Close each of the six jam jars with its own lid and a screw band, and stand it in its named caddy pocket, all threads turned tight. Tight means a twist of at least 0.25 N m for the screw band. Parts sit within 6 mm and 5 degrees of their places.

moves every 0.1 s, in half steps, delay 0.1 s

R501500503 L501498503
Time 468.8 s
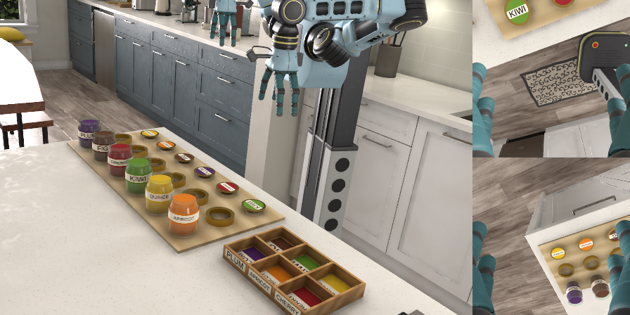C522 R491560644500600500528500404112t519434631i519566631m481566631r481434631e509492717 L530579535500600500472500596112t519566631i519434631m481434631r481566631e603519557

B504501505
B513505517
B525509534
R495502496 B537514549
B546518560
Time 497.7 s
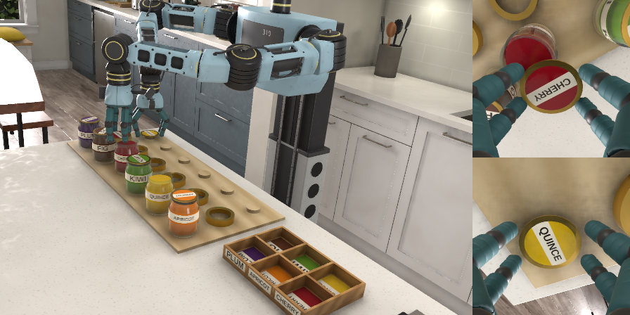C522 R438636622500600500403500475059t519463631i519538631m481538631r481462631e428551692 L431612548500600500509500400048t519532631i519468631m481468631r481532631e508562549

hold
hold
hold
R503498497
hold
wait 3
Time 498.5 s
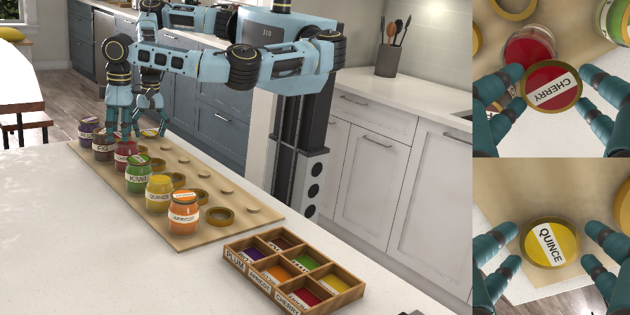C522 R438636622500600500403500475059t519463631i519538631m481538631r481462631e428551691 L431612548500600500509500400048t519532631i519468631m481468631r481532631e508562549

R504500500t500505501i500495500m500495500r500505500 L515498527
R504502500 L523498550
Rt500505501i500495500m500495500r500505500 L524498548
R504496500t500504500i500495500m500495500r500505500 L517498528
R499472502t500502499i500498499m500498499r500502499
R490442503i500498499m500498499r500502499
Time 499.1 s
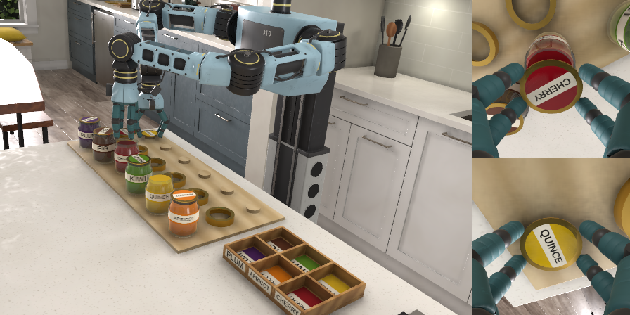C522 R438636622500600500403500475048t519468632i519532632m481533632r481467631e428551691 L434612555500600500509500400048t519532631i519468631m481468631r481532631e510564546

R465406506 L504500501
R444380512t500501500r500501500
R425366516e515458538
R420370518e514460529
R442408512
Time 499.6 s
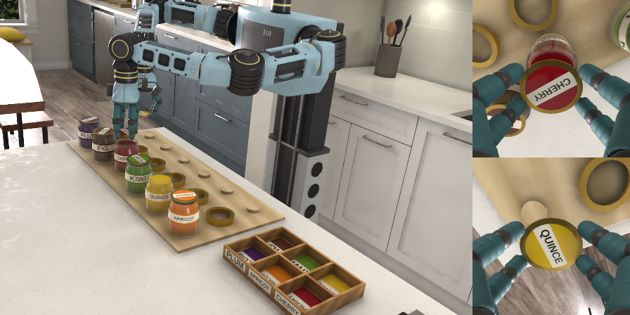C522 R430618623500600499403500475046t519469631i519531631m481532631r481467631e430546698 L434612555500600500509500400048t519532631i519468631m481468631r481532631e510564546

R470450505
L504498500
hold
hold
hold
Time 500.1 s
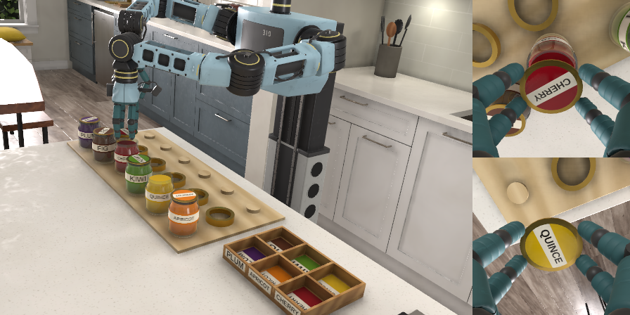C522 R422606625501600500403500475046t519469631i519531631m481532631r481467631e431542700 L434612555500600500509500400048t519532631i519468631m481468631r481532631e510564546

hold
hold
L505500498
hold
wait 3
L504516500
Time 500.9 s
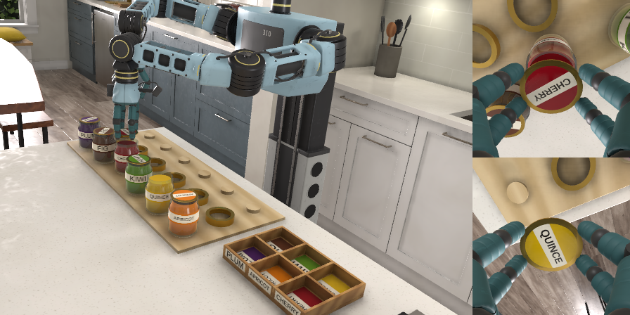C522 R422606625500600500403500475046t519469631i519531631m481532631r481467631e431542700 L434612555500600500509500400048t519532631i519468631m481468631r481532631e510564546

L504530500
L505536498
L505530498
L504518500
hold
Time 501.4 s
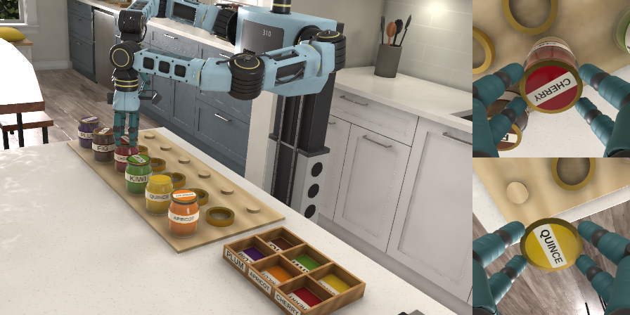C522 R422606625500600500403500475046t519469631i519531631m481532631r481467631e431542700 L434618555501600500509500400048t519532631i519468631m481468631r481532631e510567546

hold
hold
R503502486 L504500500
R505506470
R507512445 Lt500501500i500499500m500499500r500501500
R510516426 L505494498t500504500i500496500m500496500r500504500
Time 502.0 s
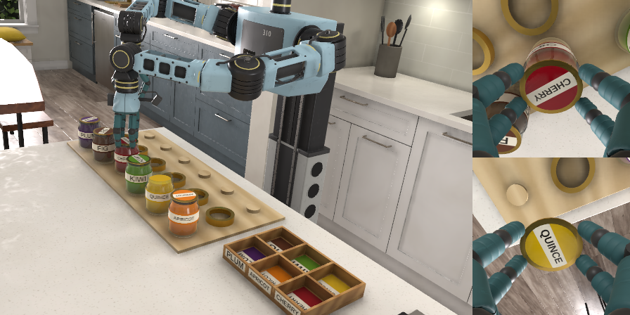C522 R422607623500600500403500475046t519469631i519531631m481532631r481467631e431542698 L434618555500600500509500400048t519532631i519468631m481468631r481532631e511567546

R511520407 L512478496t500506500i500494500m500494500r500506500
R512518393 L525460491
R513514385 L561458477m500497500r500503500
R514510381 L596466463
R515504379 L629482450
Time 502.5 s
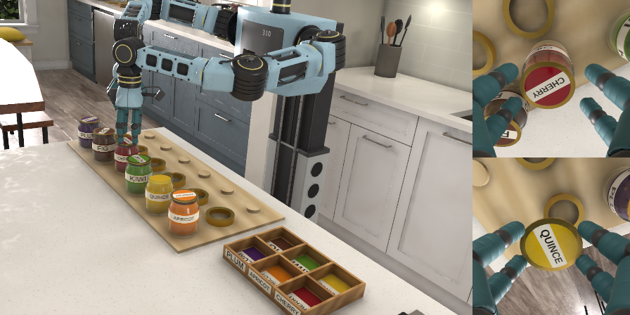C522 R423610604501600501403501475046t519469631i519531631m481532631r481467631e428542679 L437613553500600500509500400059t519538631i519462631m481462631r481538631e513566542

R515498379e520504379 L645492443
R515496379 L652496441
R513494380 L654496442
R513496380 L651488443
R512496382 L649480443
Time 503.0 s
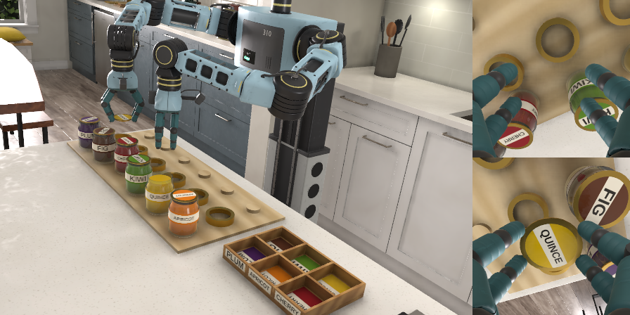C522 R426611579501600501403501475046t519469631i519531631m481532631r481467631e432543654 L466611542499600499509500400060t519538631i519462631m481462631r481538631e539570523

R510494386 L644474445
R510494397 L633472451
R507496432 L594478468
R504498467 L551488486
R500498494
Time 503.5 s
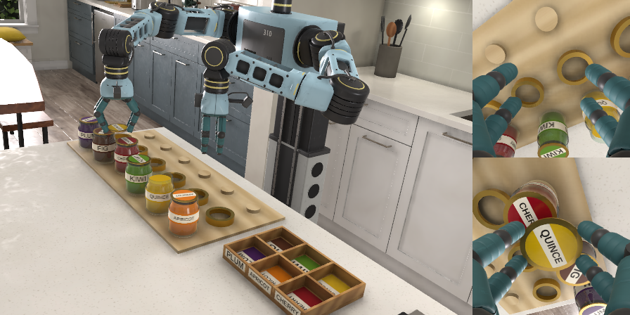C522 R428610556501600501403501475046t519469631i519531631m481532631r481467631e446548630 L494606530499600500509500400060t519538631i519462631m481462631r481538631e568567516

hold
hold
hold
hold
hold
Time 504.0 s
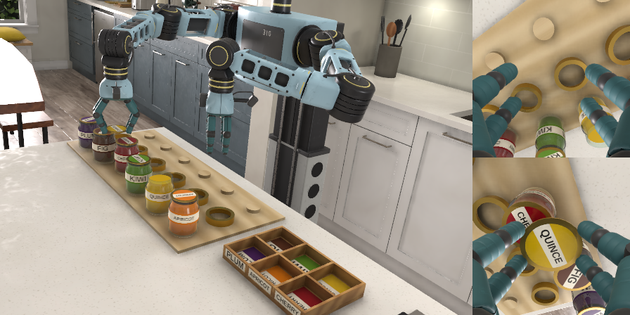C522 R427610554500600500403500475046t519469631i519531631m481532631r481467631e447549629 L496606530500600500509500400060t519538631i519462631m481462631r481538631e569566516

R502498507
hold
hold
hold
hold
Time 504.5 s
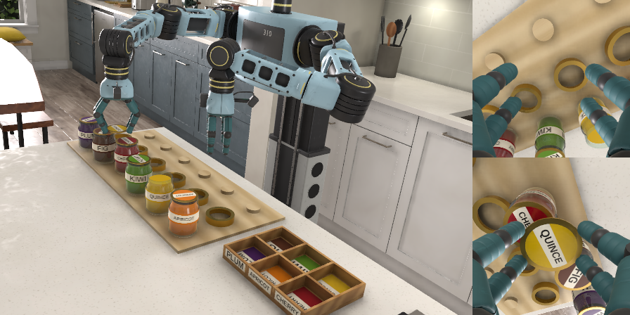C522 R428610555500600500403500475046t519469631i519531631m481532631r481467631e447549629 L496606530500600500509500400060t519538631i519462631m481462631r481538631e569566516

hold
B500506500
B500515500
B501526499
B501536499
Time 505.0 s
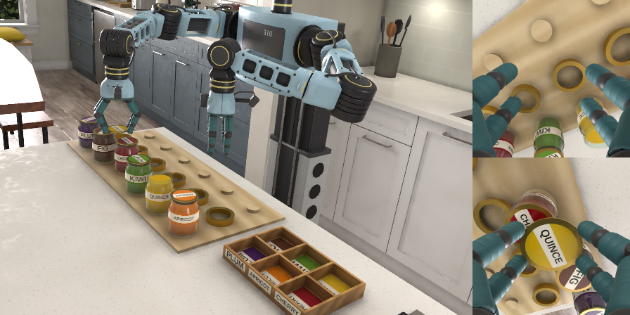C522 R429610553500600500403500475046t519469631i519531631m481532631r481467631e449549627 L497606529501600500509500400060t519538631i519462631m481462631r481538631e571566514

B501545499
B501552500
B501556499
B501559499
B501559499
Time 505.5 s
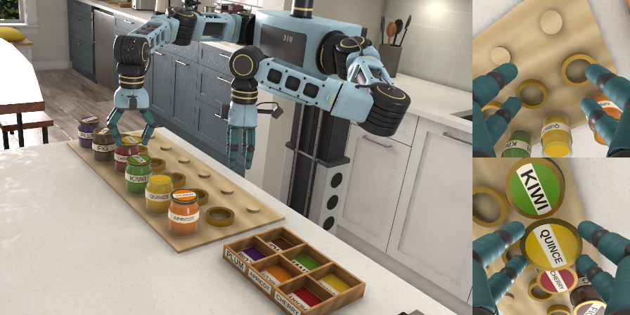C522 R443610533500600500403500475046t519469631i519531631m481532631r481467631e463549608 L511606509500600500508500400060t519538631i519462631m481462631r481538631e584566495

B501558499
B501553499
B501547499
B501540500
B501531500
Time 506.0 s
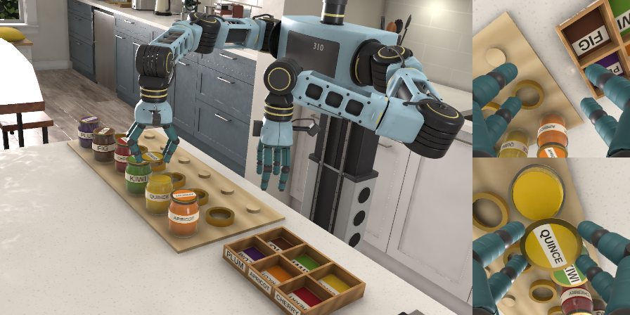C522 R460610510500600500403500475046t519469631i519531631m481532631r481467631e479549585 L528606485500600500508500400060t519538631i519462631m481462631r481538631e601566471

B500520500
B500509499
hold
hold
hold
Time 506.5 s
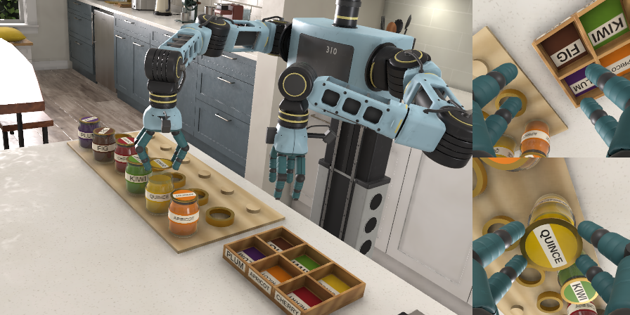C522 R465610503500600500403500475046t519469631i519531631m481532631r481467631e484548578 L533606478500600500508500400060t519538631i519462631m481462631r481538631e606566464

hold
hold
hold
hold
hold
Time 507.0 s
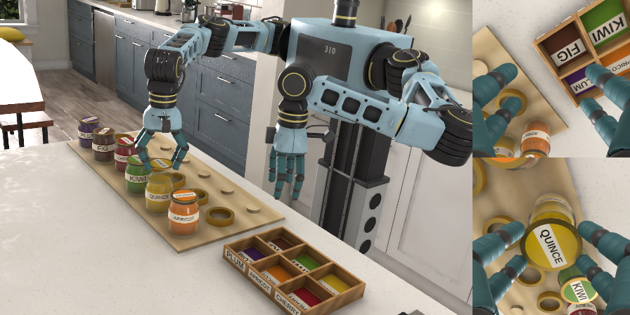C522 R465610503500600500403500475046t519469631i519531631m481532631r481467631e485549577 L533606478500600500508500400060t519538631i519462631m481462631r481538631e606566464

L499498504
hold
hold
hold
R502520507
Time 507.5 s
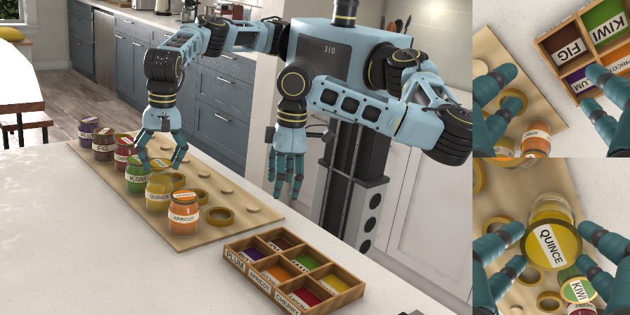C522 R465610503500600500403500475046t519469631i519531631m481532631r481467631e485549577 L532606478500600500508500400060t519538631i519462631m481462631r481538631e606566464

R501542509
R501550509
R500540506
R500522504
hold
